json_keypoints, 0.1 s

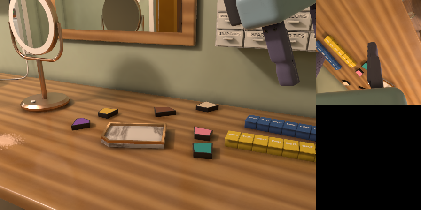R 409 -343 240, 12 -32 -94, -89 38 -24, 72. Camera 100 -363 306, 82 46 -33, 48 -88 -2
{"arm": {"points": [395.2, -304.5, 352.7, 450.2, -360.5, 251.0, 367.9, -325.8, 228.9]}}

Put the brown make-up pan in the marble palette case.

{}
